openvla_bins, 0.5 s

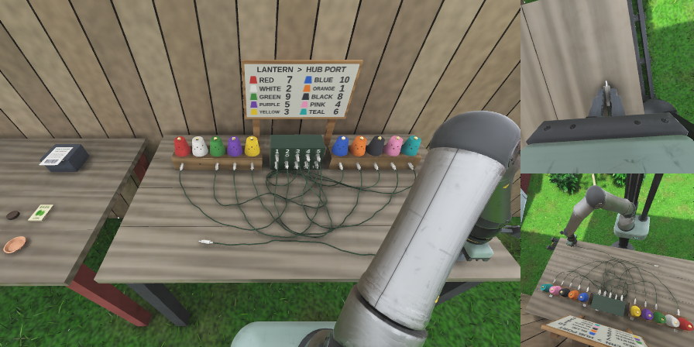R 619 252 710, 26 69 67, -12 71 -69, 12. Base. Head 0 46. Camera 704, 0 -70 -72

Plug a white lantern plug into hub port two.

88 73 110 129 107 106 0 128 128 128 128 128
